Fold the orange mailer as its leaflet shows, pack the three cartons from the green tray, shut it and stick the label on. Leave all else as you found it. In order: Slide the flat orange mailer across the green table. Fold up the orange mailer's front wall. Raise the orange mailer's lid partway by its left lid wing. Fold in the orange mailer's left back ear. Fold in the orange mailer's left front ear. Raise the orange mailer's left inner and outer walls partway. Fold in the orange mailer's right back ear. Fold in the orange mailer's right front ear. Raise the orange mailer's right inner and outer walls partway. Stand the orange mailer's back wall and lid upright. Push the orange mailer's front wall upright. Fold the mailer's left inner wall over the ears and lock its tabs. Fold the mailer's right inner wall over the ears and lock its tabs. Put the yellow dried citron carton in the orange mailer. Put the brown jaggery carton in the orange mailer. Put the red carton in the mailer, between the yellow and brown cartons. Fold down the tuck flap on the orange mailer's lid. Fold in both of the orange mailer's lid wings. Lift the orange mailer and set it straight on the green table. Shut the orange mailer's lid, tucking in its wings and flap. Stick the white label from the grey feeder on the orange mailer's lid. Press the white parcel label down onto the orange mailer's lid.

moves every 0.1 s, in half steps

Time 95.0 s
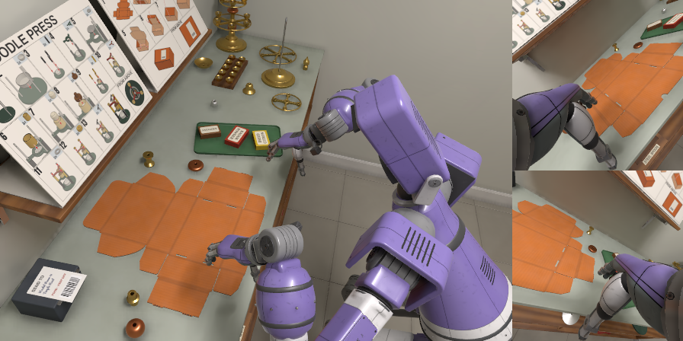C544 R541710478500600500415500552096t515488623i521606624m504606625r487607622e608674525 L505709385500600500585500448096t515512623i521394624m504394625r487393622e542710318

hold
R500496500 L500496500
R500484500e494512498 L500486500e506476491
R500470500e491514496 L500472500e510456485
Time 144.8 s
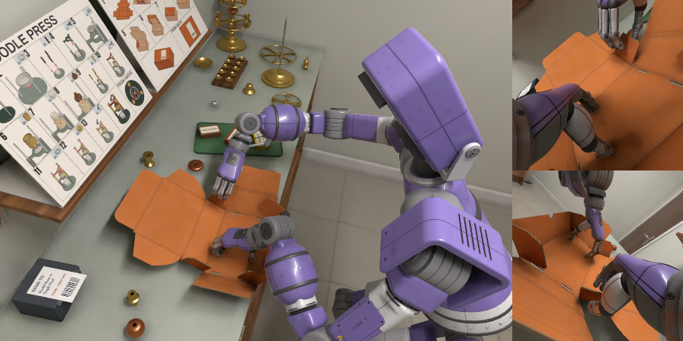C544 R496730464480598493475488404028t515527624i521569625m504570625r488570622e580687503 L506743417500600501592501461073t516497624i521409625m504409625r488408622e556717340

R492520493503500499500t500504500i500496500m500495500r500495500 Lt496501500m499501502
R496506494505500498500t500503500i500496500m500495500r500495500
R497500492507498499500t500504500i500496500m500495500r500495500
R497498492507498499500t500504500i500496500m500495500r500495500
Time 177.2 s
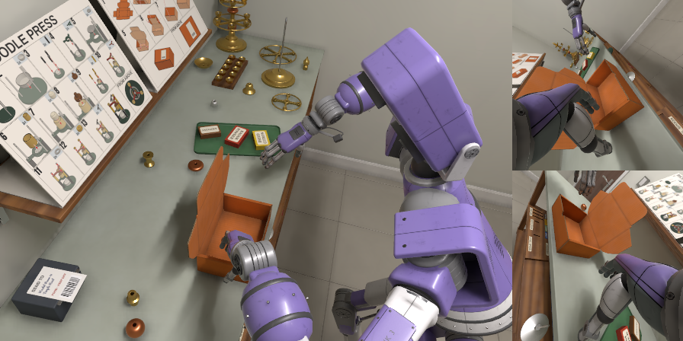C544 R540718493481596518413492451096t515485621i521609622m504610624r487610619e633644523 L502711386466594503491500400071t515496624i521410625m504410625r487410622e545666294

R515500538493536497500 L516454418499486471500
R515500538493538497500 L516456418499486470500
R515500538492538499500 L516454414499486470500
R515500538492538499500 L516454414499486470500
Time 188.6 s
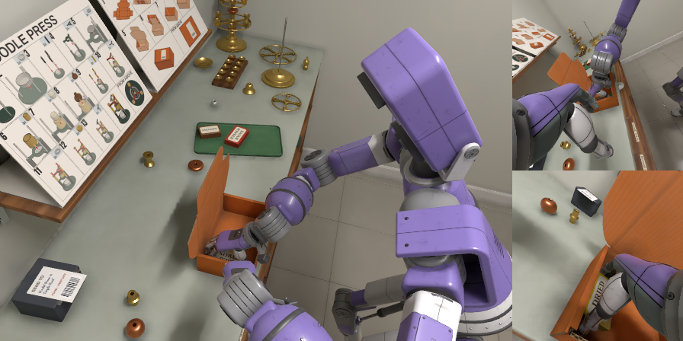C544 R501742409501600500403501524096t517491624i520604625m504604626r487603622e564702467 L509695357500600500508500400075t515498624i521408625m504409625r487408622e561652282

R500428500
R501408503t500499500m500502500r500502500e474468505
R504412510498502499500t498503500i501496501m500498500r501498500e477466510
R512440544496508499500t499509501i501491501m500492500r501492500e497482533
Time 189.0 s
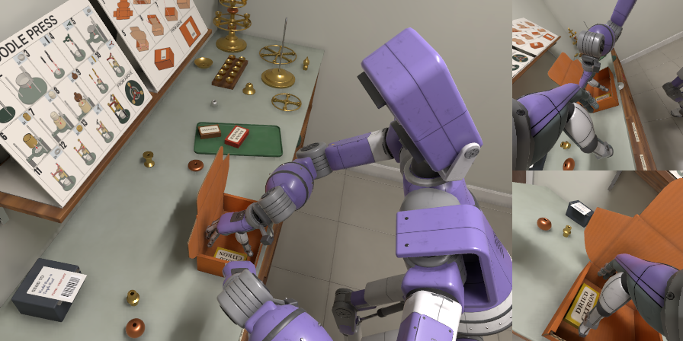C544 R501723411500600499403500525095t515492624i521601626m504603626r488602622e560696469 L509695357500600500508500400075t515498624i521408625m504409625r487408622e561652282

R522470578496514499500t499512500i500487500m500489499r500489500e524498559
R529492594496516499500m500489500r500490500e540506568
R530498596496516499500i500497500m500495500r500496500e549504571
R531500594494516498500t500501498i500499500m500496500r500497500e551500570
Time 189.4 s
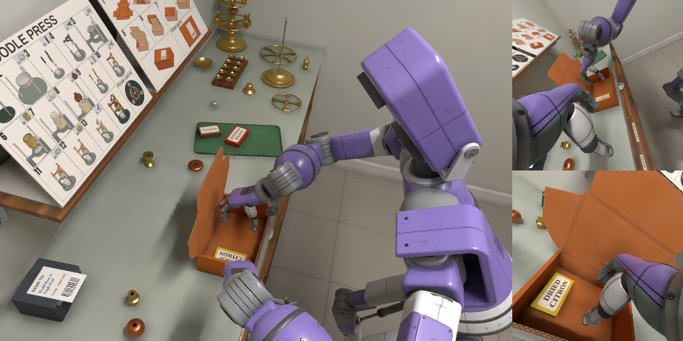C544 R508721431501600496407502536072t515504625i521590626m504592625r488591622e568696483 L509695357500600500508500400075t515498624i521408625m504409625r487408622e561653282

R530498596494518498500t500494499i500498500m500499500
R529498598496518499500t500499500i500496500m500497500
R528498596496516499500t500502500i501500500m500499500
R528500596494516498500t500504500i500499500
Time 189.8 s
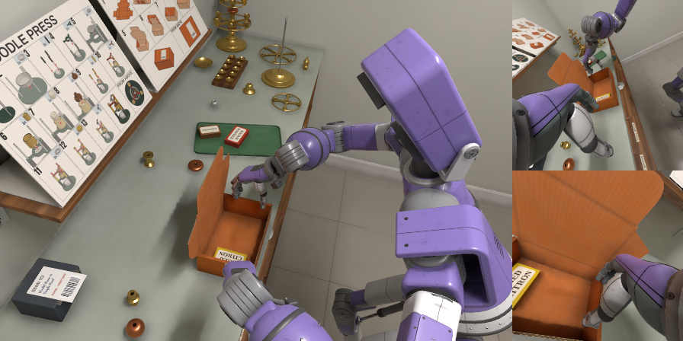C544 R514721452501600491412505548070t515503625i521588626m504589625r488590622e581695497 L509695357500600500508500400075t515498624i521408625m504409625r487408622e561653282

R526498595494518498500t500509500i500496500m500497500e563476558
R511498595497522497500t500512500i500493500m500496500e546472547
R492500596500526496500t500498500i500502500m500501500
R473502593500528496500i500506500
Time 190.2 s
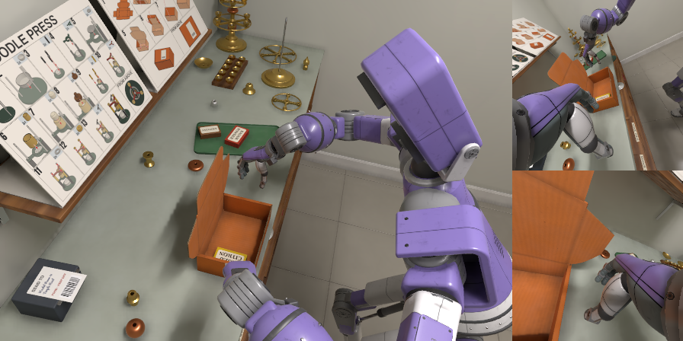C544 R515721473502599489422508562063t515509625i521586626m504588625r488590622e592690507 L509695357500600500508500400075t515498624i521408625m504409625r487408622e561653282

R459500591500530494500t500493499
R455500590500532494500i500502500
R454500587500532494500
R454502587500530494500
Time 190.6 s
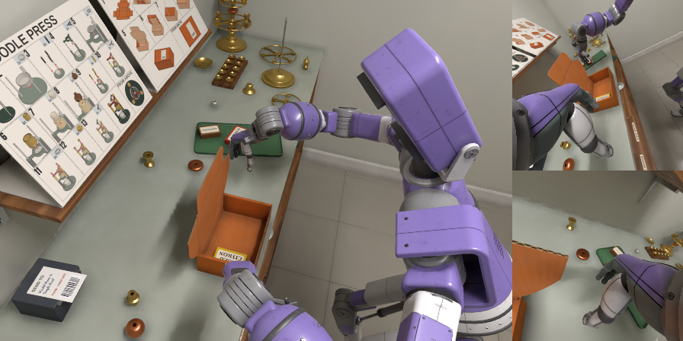C544 R505721493504599487440513579070t515504624i521589626m504589625r488590622e588688507 L509695357500600500508500400075t515498624i521408625m504409625r487408622e561653282

R456502588500530494500
R457500586502530494500e458476487
R458500582502530494500e454474486
R473500550501518496500
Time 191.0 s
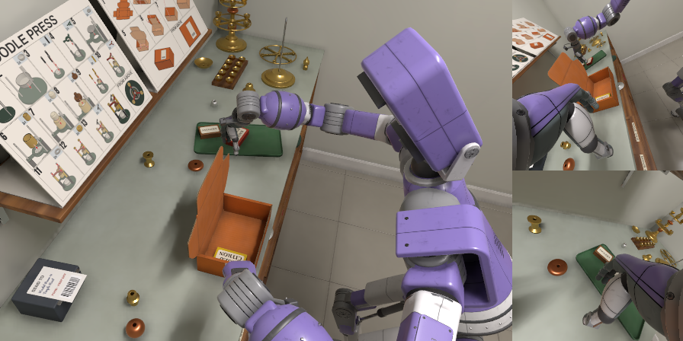C544 R497721511506599486459516590070t515504624i521589626m504589625r488590622e579683505 L509696357500600500508500400075t515498624i521408625m504409625r487408622e561652282

R491502516
hold
R501500498502500501500
hold
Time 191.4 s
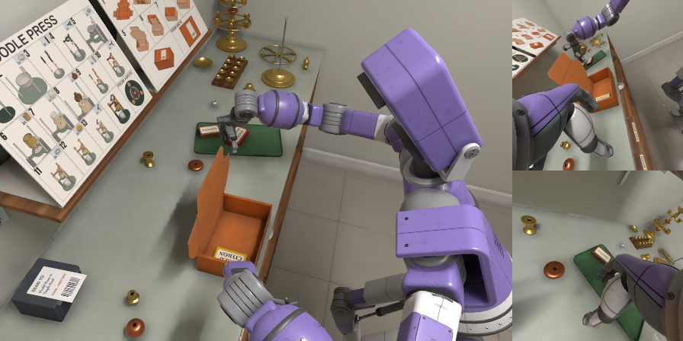C544 R496721511506599487460515590070t515504624i521589626m504589625r488590622e578683504 L509695357500600500508500400075t515498624i521408625m504409625r487408622e561653282

B503496500
B508489500
B513481500
R498504506 B517475500
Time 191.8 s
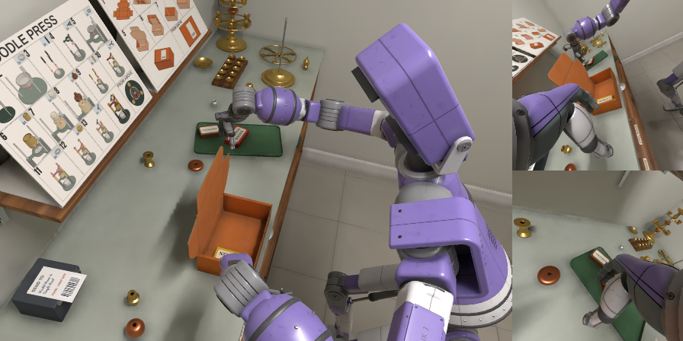C544 R494721518506599487460514590070t515504624i521589626m504589625r488590622e576683509 L507695363500600500508500400075t515498624i521408625m504409625r487408622e559653287

B520471501
B523469501
B523469501
B522470501
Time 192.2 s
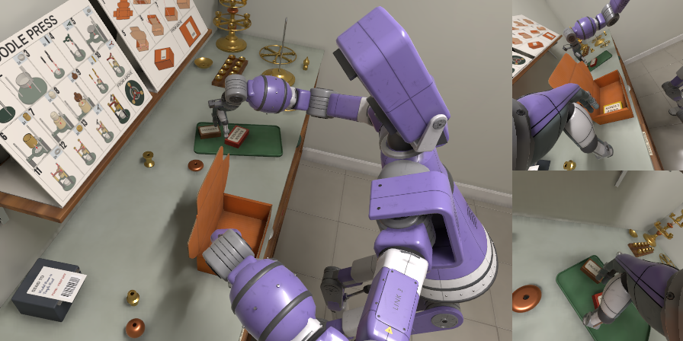C544 R487721533506599487460515590070t515504624i521589626m504589625r488590622e570683524 L501695379500600500509500400075t515498624i521408625m504409625r487408622e554653302

B519473500
B515479500
B510486500
B505493500
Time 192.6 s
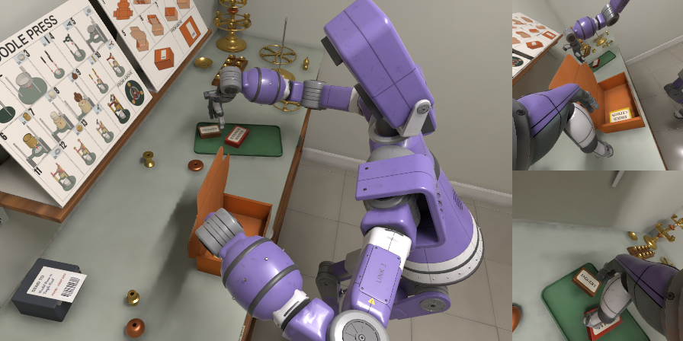C544 R484721543506599487460515590070t515504624i521589626m504589625r488590622e565683535 L497695389500600500509500400075t515498624i521408625m504409625r487408622e550653314

hold
hold
hold
hold
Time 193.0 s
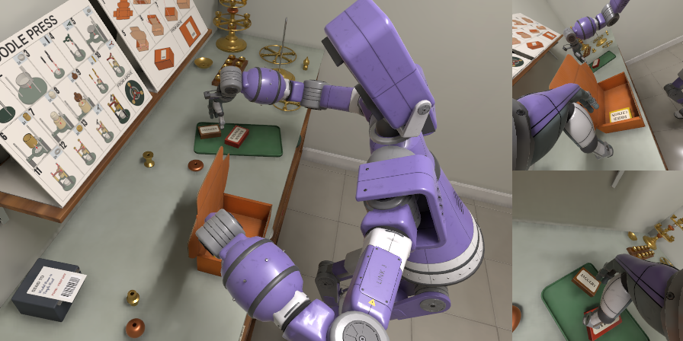C544 R484721543506599487460515590070t515504624i521589626m504589625r488590622e565683536 L497695388500600500509500400075t515498624i521408625m504409625r487408622e550653314

hold
hold
R500500500
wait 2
R481506520507508503500
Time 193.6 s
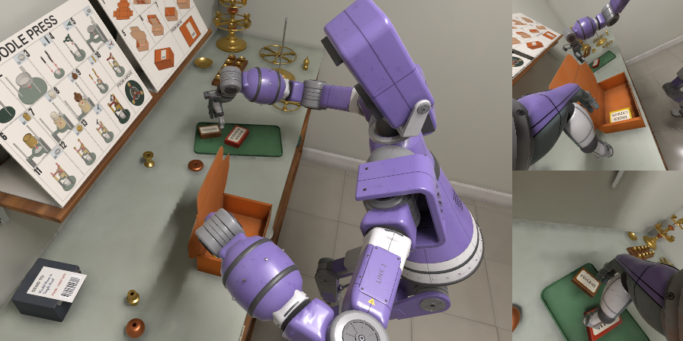C544 R483721543506599487460514591070t515504624i521589626m504589625r488590622e565683536 L497695389500600500509500400075t515498624i521408625m504409625r487408622e549653314

R459510542515518506500
R453512548517520507500
R456512545517520507500
R474508526511512504500
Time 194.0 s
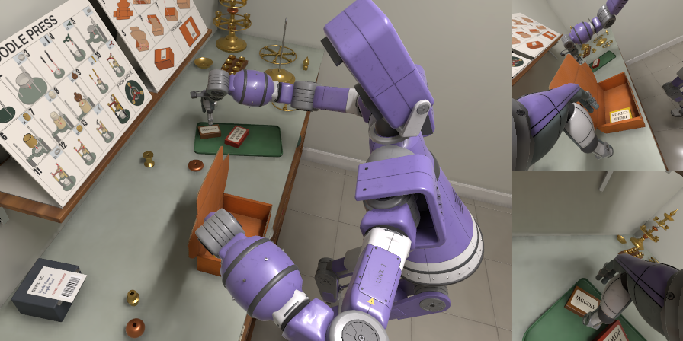C544 R474724553501600498474502596070t515504624i521589626m504589625r488590622e557681530 L497695389500600500509500400075t515498624i521408625m504409625r487408622e549653314

R490502509
hold
hold
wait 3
R498500499
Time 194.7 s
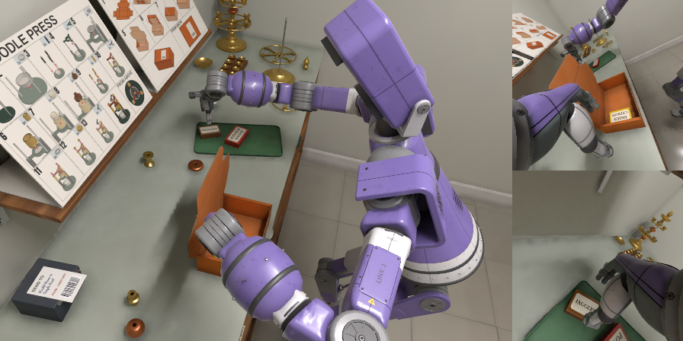C544 R473724554500600499474501597070t515504624i521589626m504589625r488590622e556681529 L497695389500600500509500400075t515498624i521408625m504409625r487408622e549653314

hold
hold
hold
R500530500500498500500t500504500i500496500m500496500r500496500
R500562500500496500500t500506500i500498500m500499500
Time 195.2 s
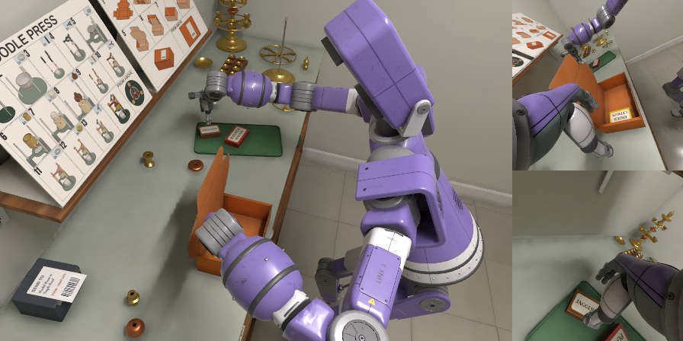C544 R473726554500600499473501596068t515505624i521588626m504589625r488589622e556681528 L497695389500600500509500400075t515498624i521408625m504409625r487408622e549653314

R499572497500496500500t500503500m500498500r500499500
R499562497500496500500t500503500i500499500m500499500r500499500
R501548498t500499500
R503538499m500499500
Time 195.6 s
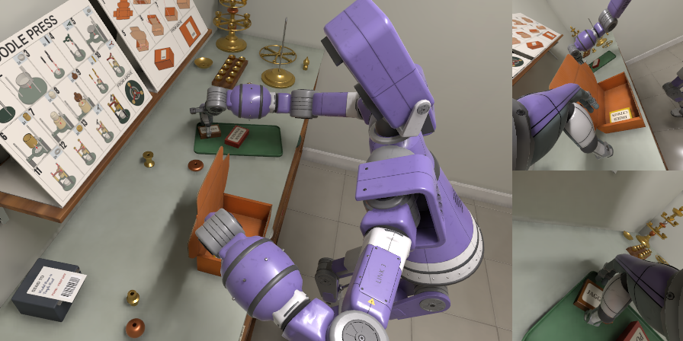C544 R473740553501600499471501596062t515509624i521586626m504587625r488586622e556686525 L497695389500600500509500400075t515498624i521408625m504409625r487408622e549653314

R500520500
hold
hold
Rt500504500i500498500m500497500r500497500
Rt500509500i500492500m500492500r500492500
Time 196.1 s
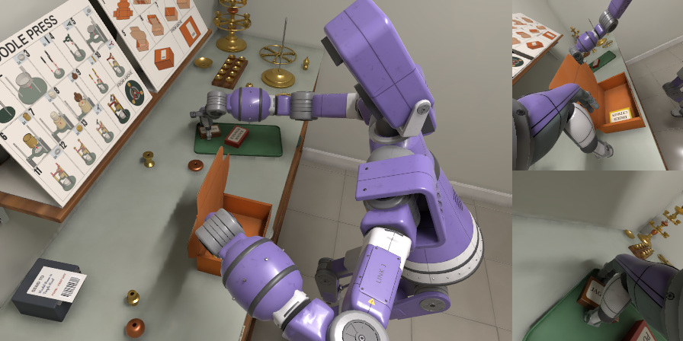C544 R473743553500600499471501596062t515509624i521586626m504585625r488585622e556687524 L497695389500600500509500400075t515498624i521408625m504409625r487408622e549653314

Rt500513500i500489500m500488500r500488500
Rt500511500i500488500m500488500r500488500
Rt500501500i500500499m500501500r500499500
Rt500508499i500499499m500502499r500499499
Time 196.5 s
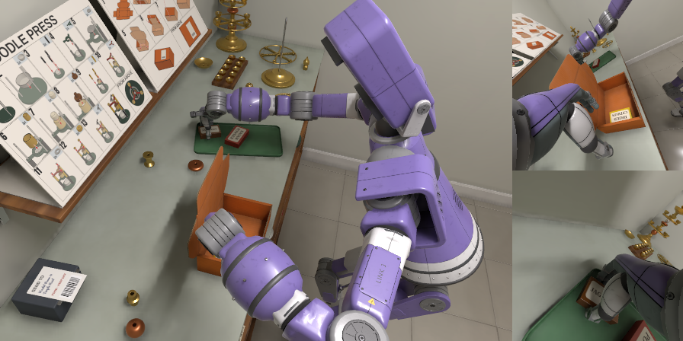C544 R473742553500600499471501596048t516513625i521577626m504577626r487576622e556687525 L497695389500600500509500400075t515498624i521408625m504409625r487408622e549653314

Rt500515498i500497499m500501499r500500499
Ri500494500m500497499
Rt500515498i500491499m500494499
hold
hold
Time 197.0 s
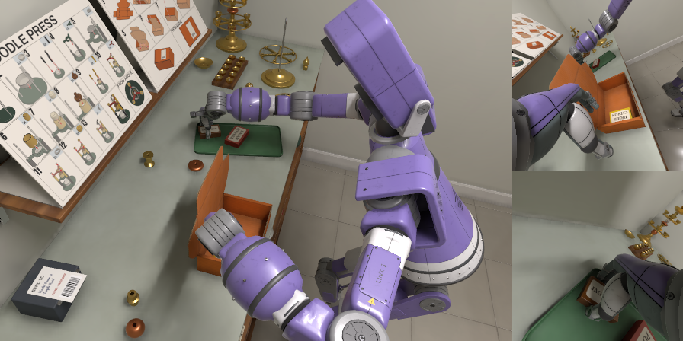C544 R473743553500600499471501596047t516516624i521578625m504578625r487578622e556687524 L497695389500600500509500400075t515498624i521408625m504409625r487408622e549653314

R500462500
R500426500t499515498e507474525
R501414496500492500500e509470532
R505424493500484500500e516476530
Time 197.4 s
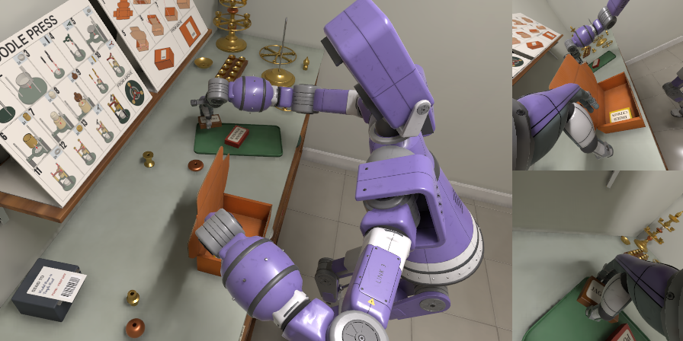C544 R473728553500600499467501594047t515516624i521578625m504578625r487578622e557683529 L497695389500600500509500400075t515498624i521408625m504409625r487408622e549653314

R507450488500474500500
R507476483501468498500
R509490482499464497500
R509494484499464497500
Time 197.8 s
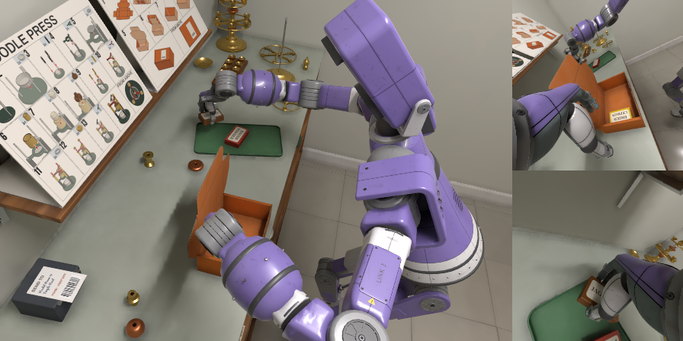C544 R475723550502600500445501583047t515516624i521578625m504578625r487578622e563682534 L497695389500600500509500400075t515498624i521408625m504409625r487408622e550652314

R509496484501462498500
R509496482501462498500
R510496480498464499500
R509494482498464499500
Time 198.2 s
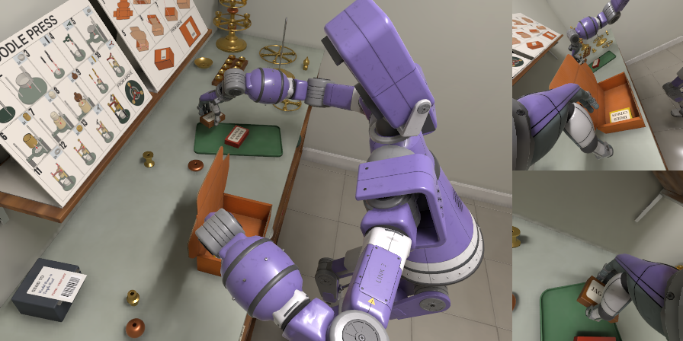C544 R477722545502600500424501565047t515516624i521578625m504578625r487578622e569682539 L497695389500600500509500400075t515498624i521408625m504409625r487408622e549652314

R511496483501464498500
R513496479501464498500
R513496477498464499500
R514496476498464499500e523490518
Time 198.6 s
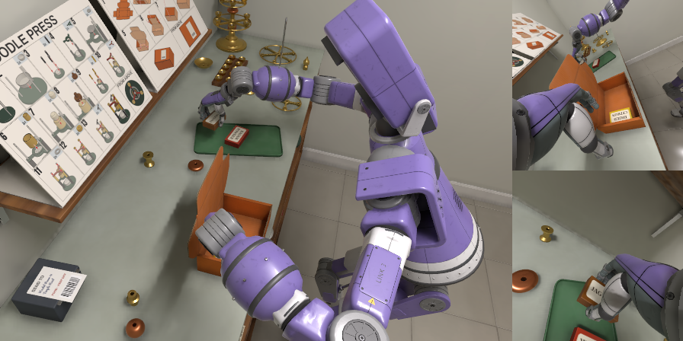C544 R480721541503600501409502541047t515516624i521578625m504578625r487578622e574681542 L497695389500600500509500400075t515498624i521408625m504409625r487408622e550652314

R516496472500464500500
R520496467500464500500
R529498454498464499500
R537500441497464501500
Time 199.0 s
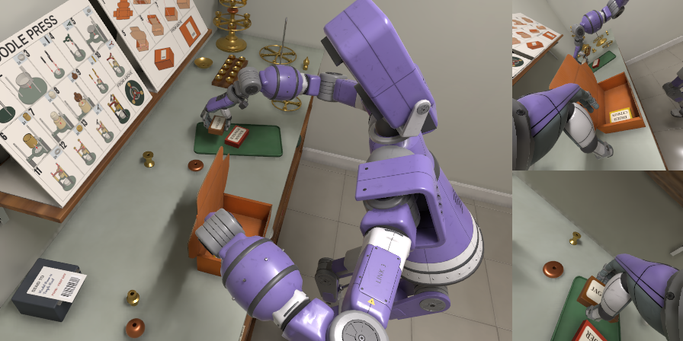C544 R485721532502600502401502514047t515516624i521578625m504578625r487578622e580680545 L497695389500600500509500400075t515498624i521408625m504409625r487408622e549653314

R544500434499464502500
R546500430499464502500
R547502426497464501500
R546502430497464501500
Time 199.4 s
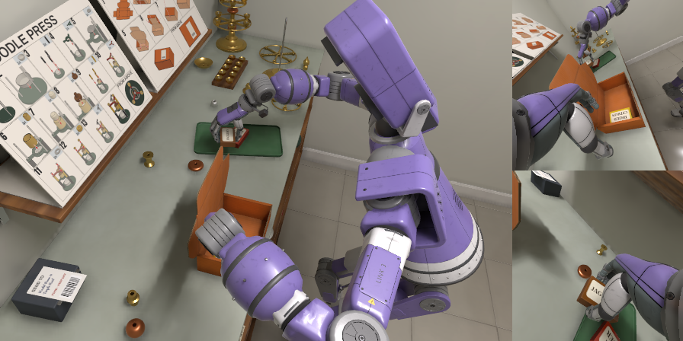C544 R495721516500600502401500486047t515516624i521578625m504578625r487578622e588680548 L497695389500600500509500400075t515498624i521408625m504409625r487408622e549653314

R546502428497464501500
R547502426497464501500
R546502428497464501500
R546502428497462501500e509494504
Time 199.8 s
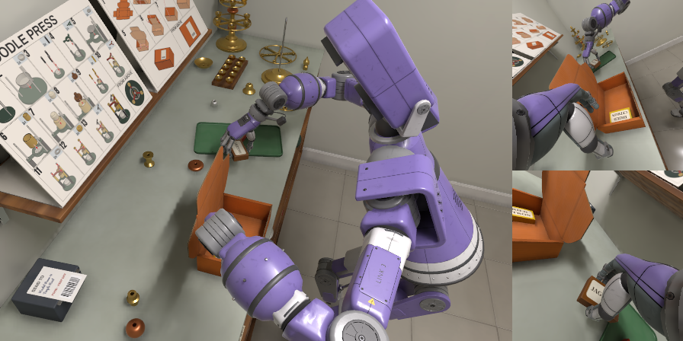C544 R506721500498600500409498459047t515516624i521578625m504578625r487578622e592680549 L497695389500600500509500400075t515498624i521408625m504409625r487408622e549653314

R547502426497462501500
R544500429499464502500
R538500427500464500500
R528498425498464499500
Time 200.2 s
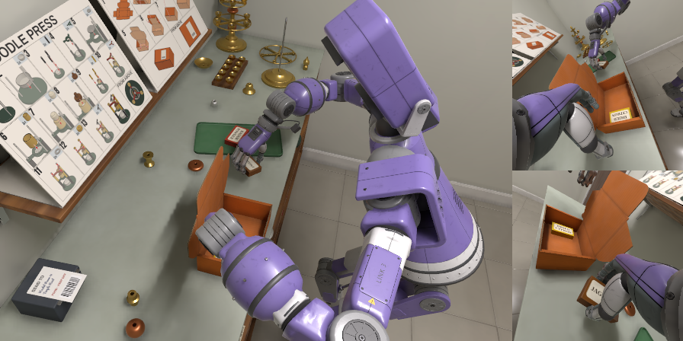C544 R515721484497600499424497435047t515516624i521578625m504578625r487578622e591681548 L497695389500600500509500400075t515498624i521408625m504409625r487408622e549652314

R511496418498464499500
R498494413501462498500
R491494415503464499500
R489494416501464498500
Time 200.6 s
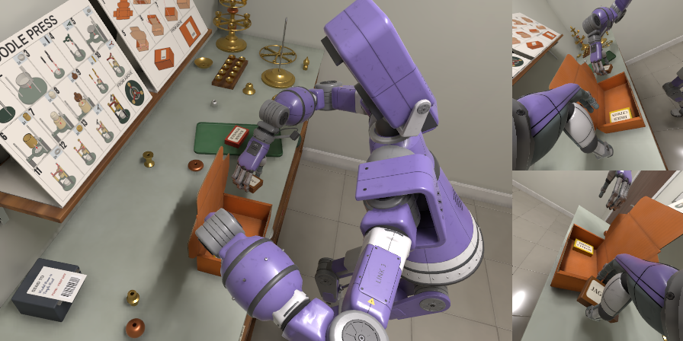C544 R515720465498600499445498417047t515516624i521578625m504578625r487578622e579686541 L497695389500600500509500400075t515498624i521408625m504409625r487408622e549652314

R488492413501464498500
R488492413501464498500
R488492413501464498500
R489492420501466498500
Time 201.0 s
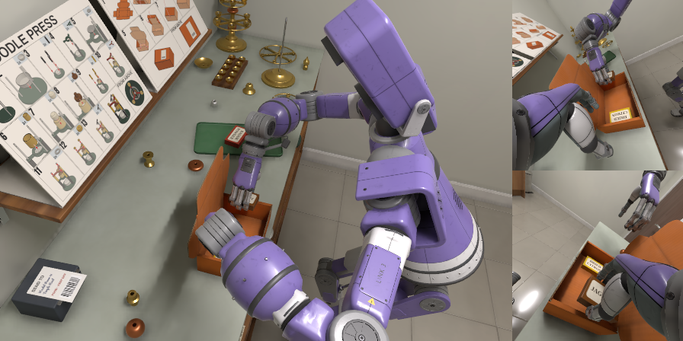C544 R512719446500600500471500404047t515516624i521578625m504578625r487578622e562689529 L497695389500600500509500400075t515498624i521408625m504409625r487408622e549652314

R494496450501480498500
R500498485500494500500
hold
hold
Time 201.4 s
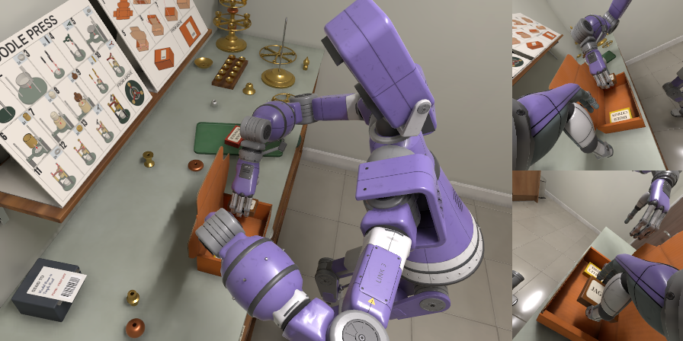C544 R512718442500600500476500403047t515516624i521578625m504578625r487578622e556689523 L497695389500600500509500400075t515498624i521408625m504409625r487408622e549652314

R497540501e510510502
R497580503
R501592503
R502588501
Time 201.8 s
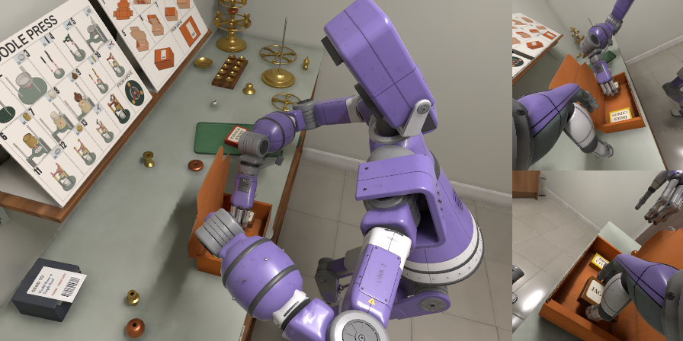C544 R512735442500600500476501403047t515516624i521578625m504578625r487578622e560694523 L497695389500600500509500400075t515498624i521408625m504409625r487408622e549652314

R500566500
R500542500t500511498i499494499m501496499
R500518500t500504500i500498500m500499500r500499500
Rt500499500i500501500m500501500r500501500
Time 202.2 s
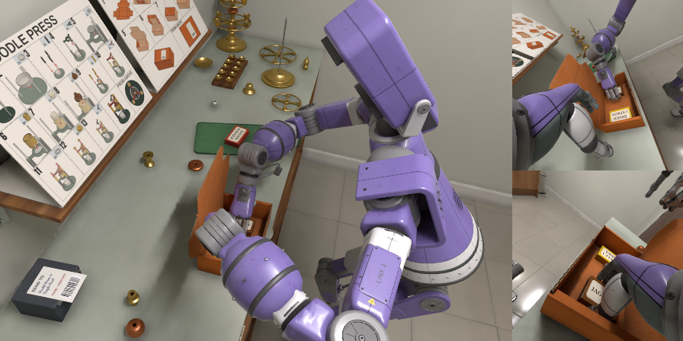C544 R511742442500600501476501403048t515515625i521578625m504578625r487578622e563698522 L497695389500600500509500400075t515498624i521408625m504409625r487408622e550652314

R500500500t500499500i500501500r500502500
Rt500499500i500502500m500502500r500502500
Rt500498500i500502500m500503500r500503500
Rt500494500i500505500m500505500r500505500
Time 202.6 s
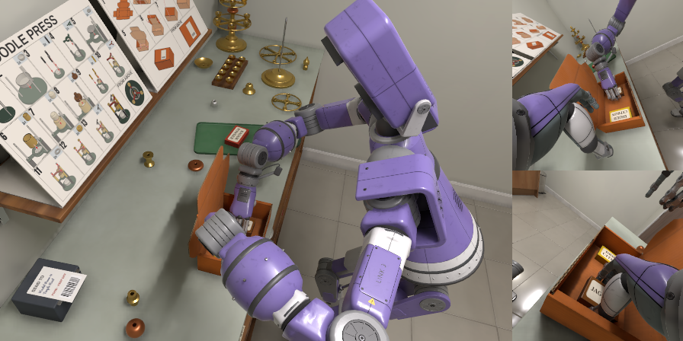C544 R511743442500600500476500403053t515513625i521581625m504581625r487581622e563698522 L497695389500600500509500400075t515498624i521408625m504409625r487408622e549652314

Ri500504500m500503500
Rt500495499i500502500
hold
hold
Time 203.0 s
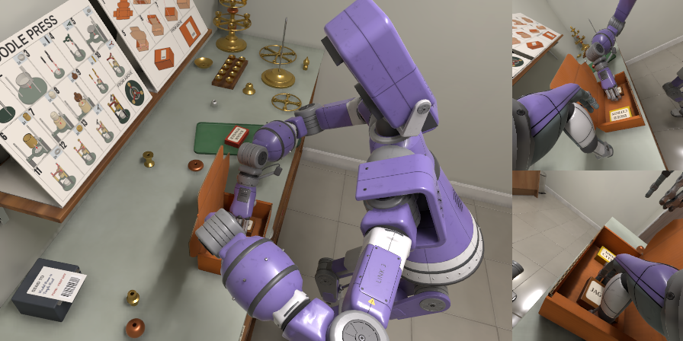C544 R511743442500600500476500403061t515508624i521584625m504584625r487584622e563698522 L497695389500600500509500400075t515498624i521408625m504409625r487408622e549652314

hold
R499462502t501500500
R499424502
R501406507t500501501
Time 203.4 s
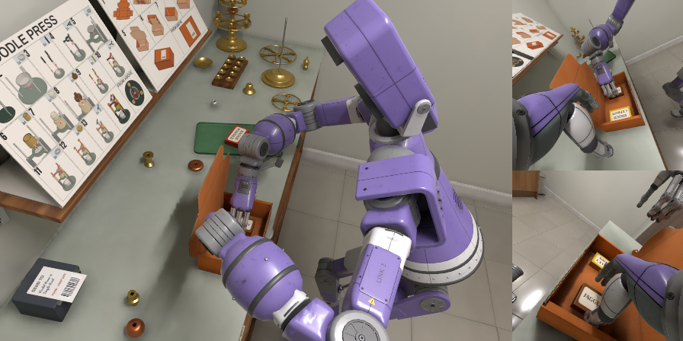C544 R511732443500600500476500403061t515508624i521584625m504584625r487584622e561695523 L497695389500600500509500400075t515498624i521408625m504409625r487408622e549652314

R501410520500498500500t500499500i500503500m500503500r500503500
R500440554497496501500t500493500i500508500m500509500r500509500
R501480589492492503500t500488500i500513500m500514500r500513500
R502498607490490503500t500486500i500514500m500516500r500513500
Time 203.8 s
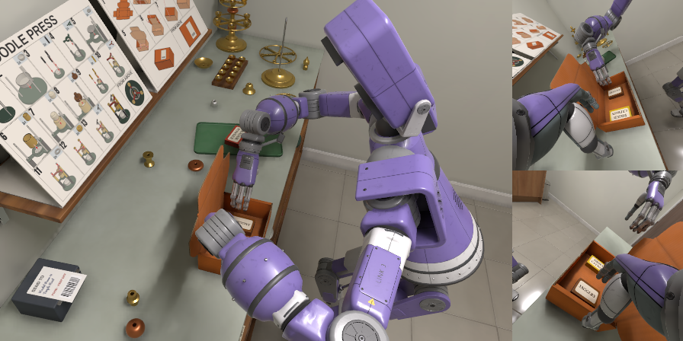C544 R512721457498600497480496402082t515498624i521596625m504596626r487596622e564688531 L497695389500600500509500400075t515498624i521408625m504409625r487408622e550652314

R501502608492490503500t500484497i500516497m500517498r500514499
R499502605497490503500t500483494i500515494m500516495r500517495e549476545
R497504604499488502500t500489495e537474537
R494504605502484501500t500494497
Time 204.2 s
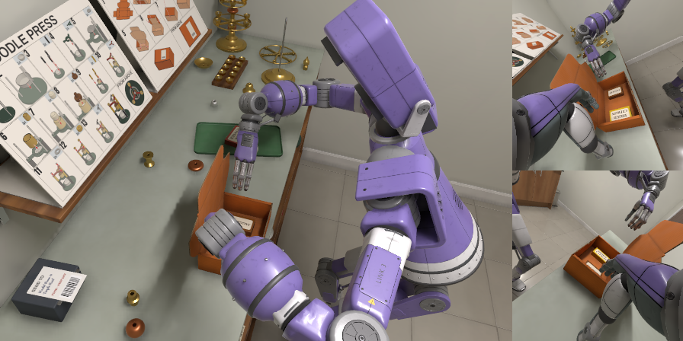C544 R511722480496600493489493401096t515481619i521612620m504614621r487614617e576684541 L497695389500600500509500400075t515498624i521408625m504409625r487408622e550653314

R494504605504484500500i500502499
R492504605506488500500
R491504602
R489502601504506500500
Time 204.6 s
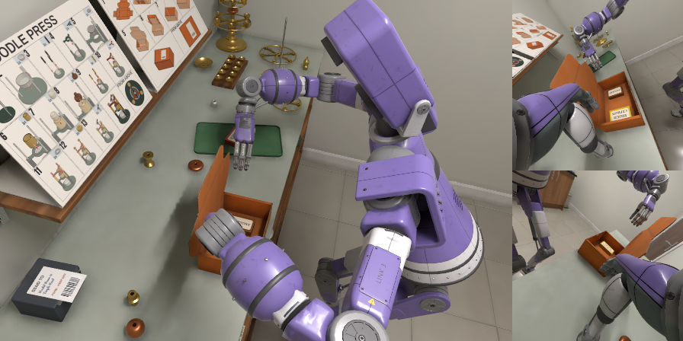C544 R510723503496600496496495400096t515480619i521614620m504614621r487615617e579680545 L497695389500600500509500400075t515498624i521408625m504409625r487408622e550653314

R489502601505516498500
R489504603503522497500
R489504603503524497500e506480511
R488502605503526497500
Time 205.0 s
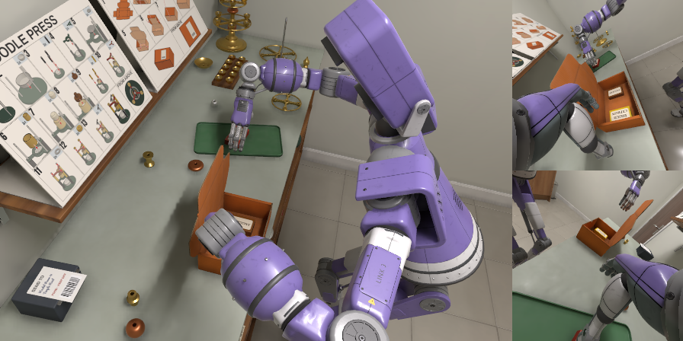C544 R507723526498600498479498402096t515480619i521614620m504614621r487615617e582677547 L497695389500600500509500400075t515498624i521408625m504409625r487408622e550653314

R489504601503526497500
R488504605503526497500
R488504594503522497500
R495502556503514499500
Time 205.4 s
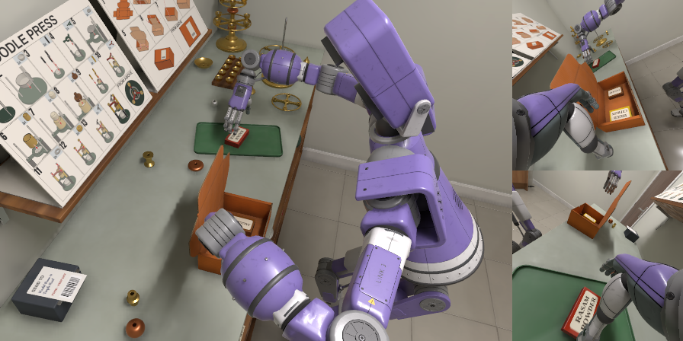C544 R505724547500600499462499408096t515480619i521614620m504614621r487615617e579674547 L497695389500600500509500400075t515498624i521408625m504409625r487408622e550653314

hold
hold
R498500499
hold
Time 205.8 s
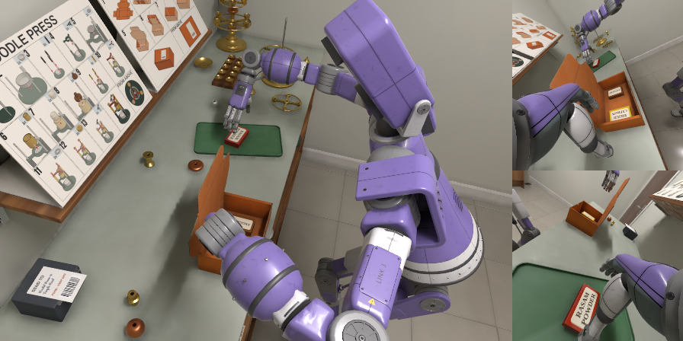C544 R505724548500600500461500408096t515480619i521614620m504614621r487615617e579674547 L497695389500600500509500400075t515498624i521408625m504409625r487408622e549653314

hold
R498532499t500504502i500498502m500498502r500498502
R497562501t500504501i500499500m500499500r500497502
R497570503t500509503i500496502m500498501
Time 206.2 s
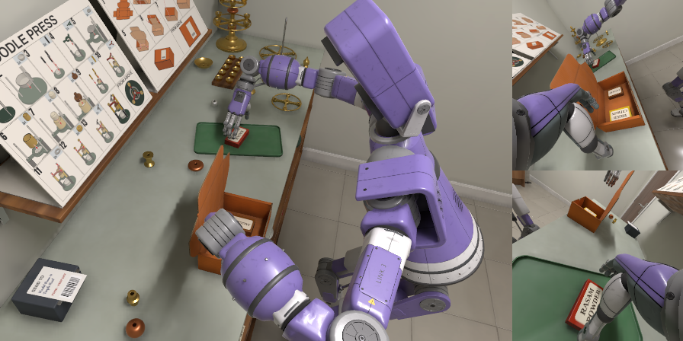C544 R504733548500600500461500408096t515483620i521612621m504613621r487613619e578676546 L497695389500600500509500400075t515498624i521408625m504409625r487408622e549653314

R497560503t499500500
R499550502t500503501i500496502m500498501
R500538500t500507502i500494502m500497501
R500520500t500498500i500501500m500499501
